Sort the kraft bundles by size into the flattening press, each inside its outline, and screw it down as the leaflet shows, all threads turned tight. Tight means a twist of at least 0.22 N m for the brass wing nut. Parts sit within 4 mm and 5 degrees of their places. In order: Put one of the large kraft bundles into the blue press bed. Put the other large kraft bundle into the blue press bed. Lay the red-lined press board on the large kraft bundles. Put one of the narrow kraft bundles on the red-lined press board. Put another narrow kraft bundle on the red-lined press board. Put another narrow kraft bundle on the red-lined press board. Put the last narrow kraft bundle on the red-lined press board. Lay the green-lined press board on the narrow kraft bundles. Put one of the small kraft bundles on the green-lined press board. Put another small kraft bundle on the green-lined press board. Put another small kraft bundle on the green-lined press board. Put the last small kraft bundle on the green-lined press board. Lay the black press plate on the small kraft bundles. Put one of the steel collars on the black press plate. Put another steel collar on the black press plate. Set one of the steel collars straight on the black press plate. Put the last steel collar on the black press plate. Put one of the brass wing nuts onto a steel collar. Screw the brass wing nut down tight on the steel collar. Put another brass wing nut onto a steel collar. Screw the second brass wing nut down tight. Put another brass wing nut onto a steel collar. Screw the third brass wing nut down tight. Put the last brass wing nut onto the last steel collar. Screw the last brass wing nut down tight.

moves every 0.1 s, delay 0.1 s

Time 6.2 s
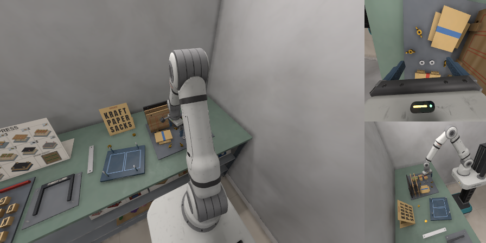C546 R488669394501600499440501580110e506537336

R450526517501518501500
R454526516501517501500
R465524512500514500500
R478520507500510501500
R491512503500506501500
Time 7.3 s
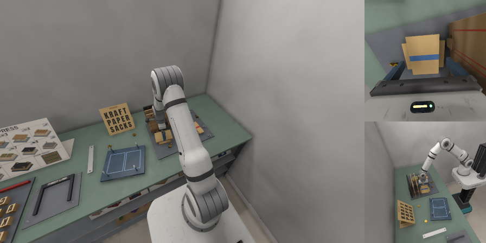C546 R465684401500600500468500595110e490553348

R500516497
R500517498500501500500
R500515499
R500512499
R500508500
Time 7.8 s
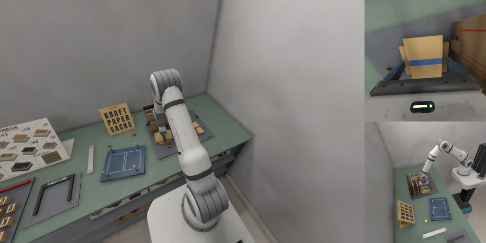C546 R465692400500600500469500595110e488556351

hold
hold
hold
R500499499500500500474
hold
R500500500
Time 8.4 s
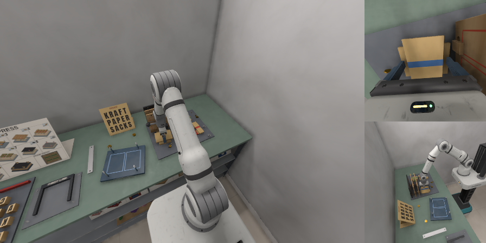C546 R465693400500600500469500595101e488558352

hold
hold
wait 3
R500492500
R500484500500499500500
R498475498500494500500
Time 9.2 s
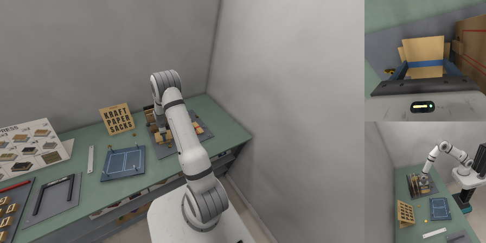C546 R465692400500600500469500595091e488557351

R496470496500489500500
R490468492500484500500
R484470488500481500500
R477474483500480500500
R472479480500480500500
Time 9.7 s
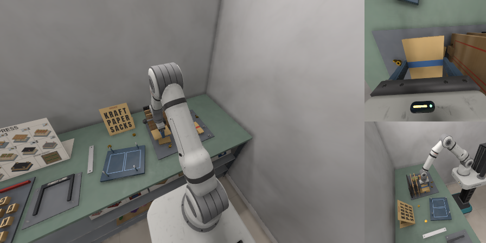C546 R461678397500600501450499587091e489548343

R468484477500479500500
R466488474499479500500
R464492472499480500500
R461495471500480500500
R459497469500479500500
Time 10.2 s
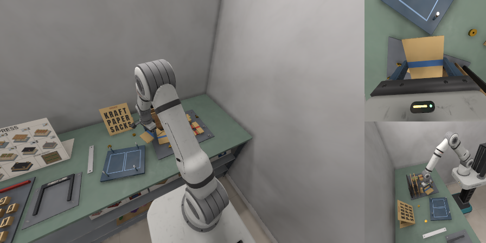C546 R445670385500600500423500564091e482544334

R457498468500479500500
R457500468499480500500
R456501468499480500500
R456501468500480501500
R456500467500479501500
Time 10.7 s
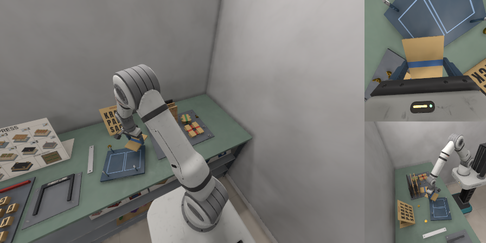C546 R423670369501600500405501532091e471545326

R456500467500479501500
R456501467499480500500
R457501468500481500500
R460501470500481500500
R470503478500484501500
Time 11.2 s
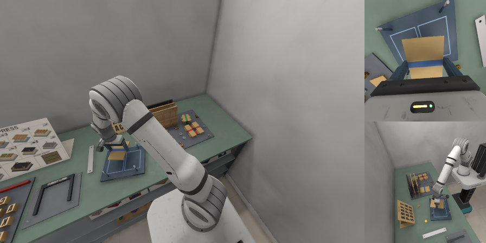C546 R401671353500600500400500497091e460549317

R481505486499489501500
R492504494
R497501498500498500500
R500500500
hold
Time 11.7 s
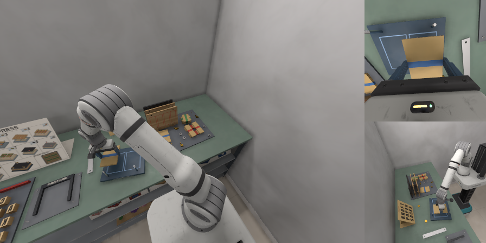C546 R392672346500600500402500480091e455552314

hold
hold
R501509499
R501521498500501500500
R502534498
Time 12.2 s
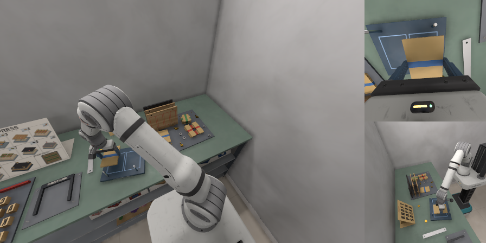C546 R392676346500600500402500480091e453554315

R502537498
R502533498
R501524499
R500516500
R500512500500500500510
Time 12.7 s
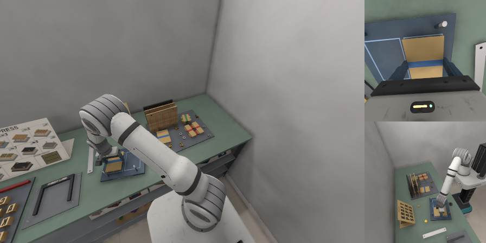C546 R393690345500600500402500481091e448561317

R500507500500500500505
hold
hold
hold
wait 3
R500492500
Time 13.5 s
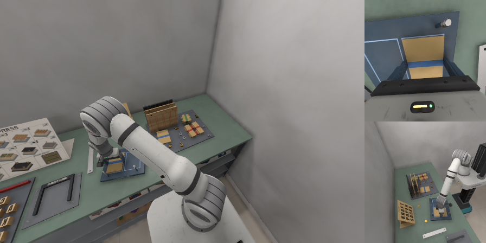C546 R393693345500600500402500481096e447564318

R502485500
R509481502
R520482504500499500514
R534485507500498500500
R546489509500498500500
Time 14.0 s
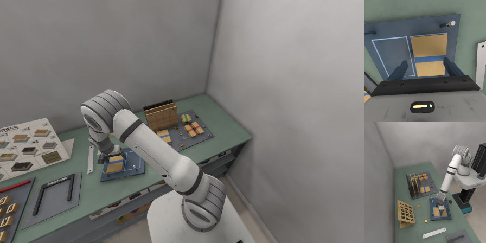C546 R398686346500600500402500480096e451558317

R553494511500498500500
R554497512500498500500
R553498515500498500500
R551498519500498499500
R549499524500498499500
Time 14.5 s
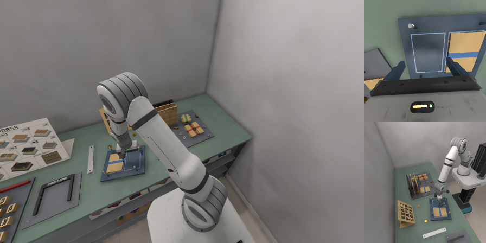C546 R424683353499600500403499476110e464547321

R546499529500498499500
R542499534500498500500
R538499539500498500500
R535499542500498499500
R531499545500498499500
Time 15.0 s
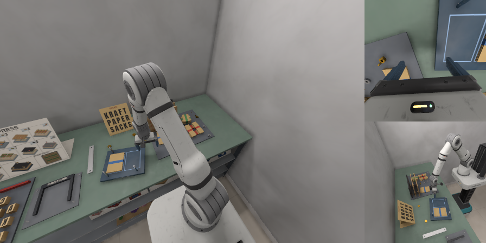C546 R446683370499600500404499473110e477545331

R529499547
R529500547500498500500
R528500545
R525502542501498500500
R519506531
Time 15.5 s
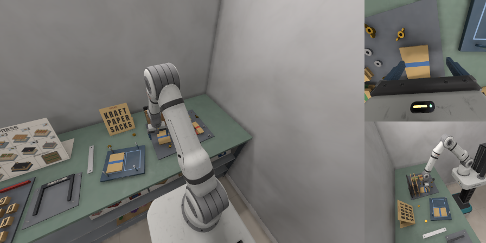C546 R460683393499600499405499470110e486549343

R512509520501499499500
R505507509500499499500
hold
hold
hold
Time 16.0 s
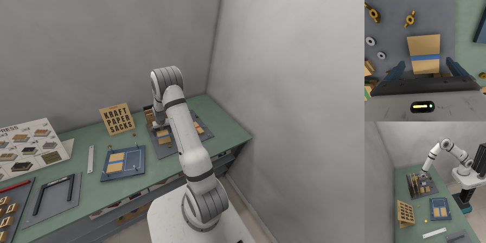C546 R465685400500600499405500468110e489553349

hold
R500507500500501500500
R501515500
R501520500
R500519501
R500515500
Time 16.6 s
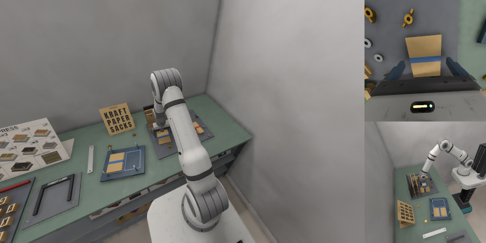C546 R465690400500600499405500469110e488556351

R500511500
hold
R500502499
hold
R500500499501500500475
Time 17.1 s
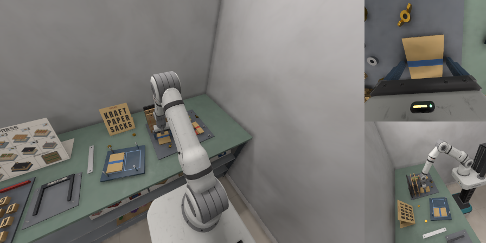C546 R465695400500600500405500469110e487559353

hold
hold
hold
hold
hold
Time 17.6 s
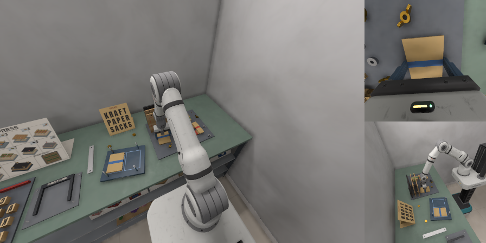C546 R465695400500600500405500469091e487559353

hold
R500499500500500500493
R500499500500500500504
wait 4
R501492500
R500484500
R498475498500501500500
R494470493
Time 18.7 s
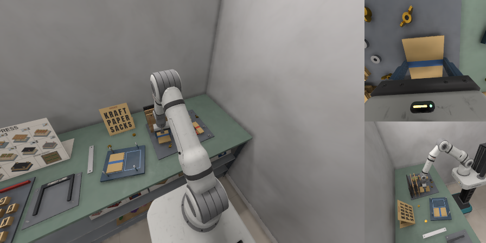C546 R465691400500600500405500469091e488557352

R485466484500502500500
R476465474500503500500
R469470466500503500500
R465477462499502500500
R463483461499502500500
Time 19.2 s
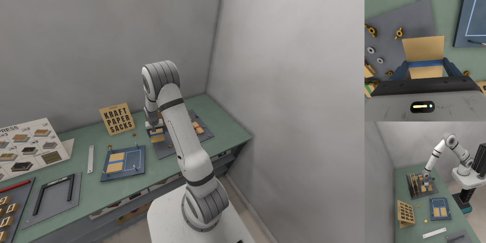C546 R454675389500600501404500473091e486546340

R463486461499502500500
R463489460500502500500
R462491459500502501500
R462492460500502501500
R462492460499502500500
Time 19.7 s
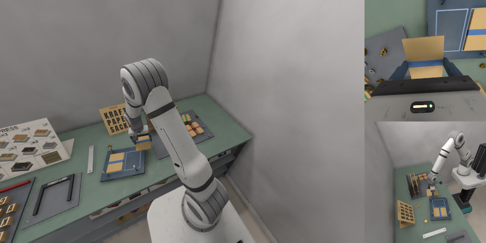C546 R435670369500600501403500477091e478541326

R463496461499502500500
R466502464500502500500
R475509473500502501500
R486513484
R495509494
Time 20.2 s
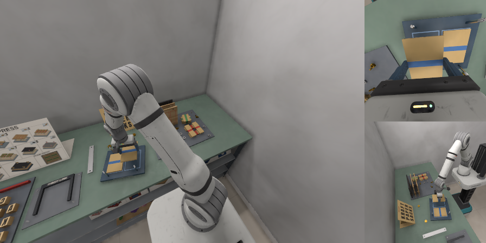C546 R420670352500600500402500480091e470541317

hold
R500500500
hold
hold
R500510500
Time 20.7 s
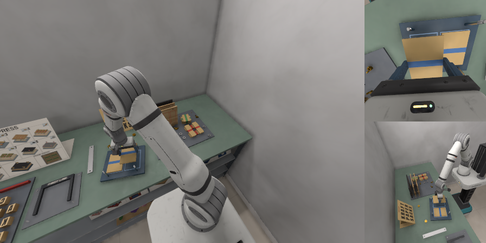C546 R419672351500600500402500480091e468542317

R500521500
R500533500
R500537500
R501533500
R501524500
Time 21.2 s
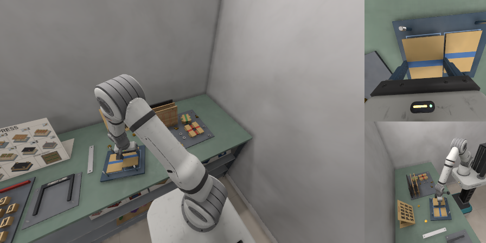C546 R419686351500600500402500480091e462549321

R500516500
R500512500500501500510
R500507500500501500505
R501503500500500500500
hold
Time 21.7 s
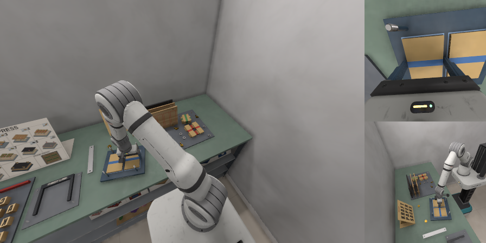C546 R419693351500600500402500481096e458554323

hold
hold
R500492500
R501483500500501500500
R505477504500506500500
R512476509500511500460
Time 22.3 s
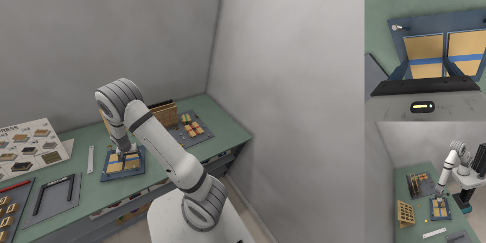C546 R420687352500600500401500483096e461551322

R520474517500516500460
R526472522500519500460
R530472524500521499460
R531473526500521499460
R532474527500520500460
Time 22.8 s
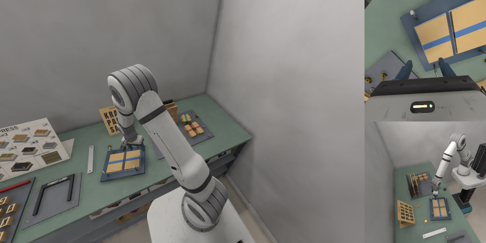C546 R431675361500600500401500512065e471543323

R533474527500520500467
R534474527500521500500
R533474527500521499500
R533475528500520499500
R534475528500520499500
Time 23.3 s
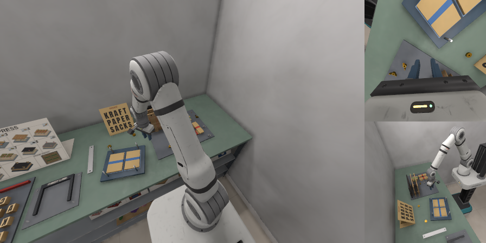C546 R447662375500600500412500547028e486536324

R534475528500521500500
R534474528500521500500
R533474528500520499500
R533474528500520499500
R533475527501520499500
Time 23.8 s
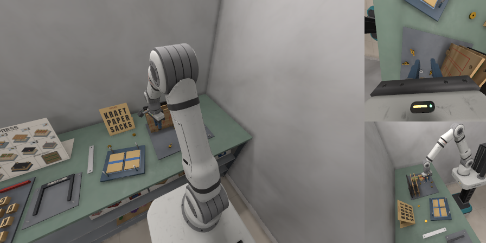C546 R466648390500600499436501577028e499532325

R532476526501519500500
R525481520500515500500
R517487515500511500500
R509494508500506499500
hold
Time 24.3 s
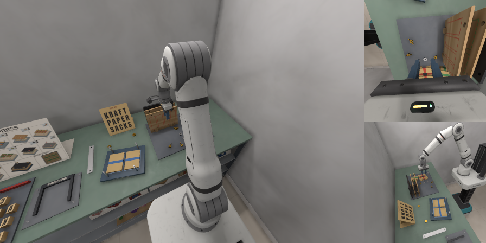C546 R477640399500600500456500590028e504531326

hold
hold
R494501511
R488502524
R481503539
R477505547500500501500
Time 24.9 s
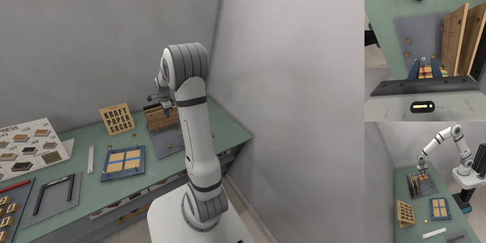C546 R475640404500600500457500590028e503533330

R476509548
R479515542
R486521526
R494525510
R499525501
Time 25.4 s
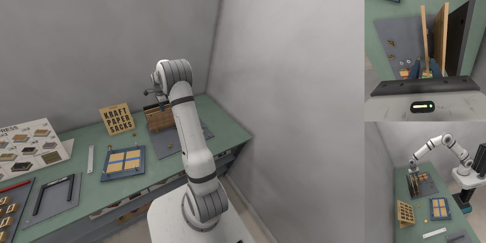C546 R465646424500600499457501590028e496548346

R501522499
R500513500
R500505500
hold
R501499499500500500472
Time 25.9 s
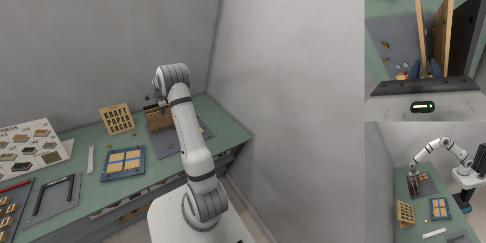C546 R465654425499600500457500590028e495551349

hold
hold
R500500500
hold
hold
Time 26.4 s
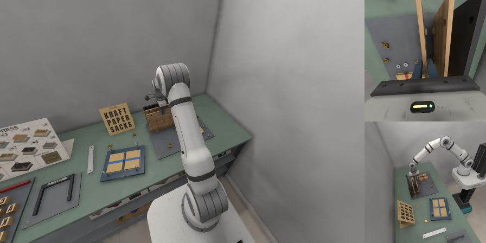C546 R465654425499600500457500590010e495551349

hold
hold
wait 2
R500491500
R500482500
R500473500
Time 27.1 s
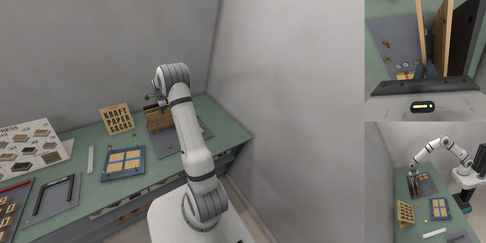C546 R465653425499600499457500590008e495550348

R501472498
R504473490500498500500
R508477478499495499500
R513483462498490498500
R514490451497487498500
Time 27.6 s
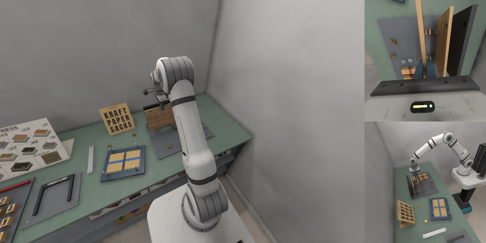C546 R467640419500600499453501588008e497544342

R511495448495485497500
R507497451494485496500
R502498460493484494500
R499499468492484493500
R496500473492484491500
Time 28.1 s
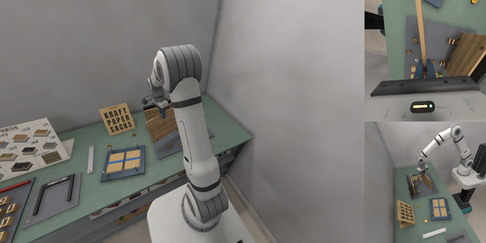C546 R471638396509599491432512572008e500533329

R495501474492484491500
R493501473492483491500
R492501474493483491500
R492501475494484490500
R492501475495484489500
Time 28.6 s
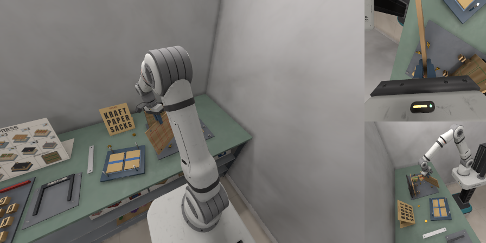C546 R468639383528595484418532547008e494534326

R492501475495484489500
R491501475495483489500
R491501476496483489500
R491502477497484489500
R491502478498484489500
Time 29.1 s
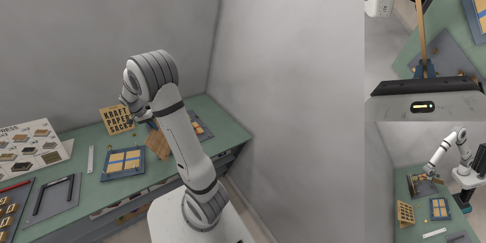C546 R464640370550586489416551519008e485535321

R490502479498484489500
R489503480499484488500
R488504481500484488500
R487504482500484488500
R487504483501484489500
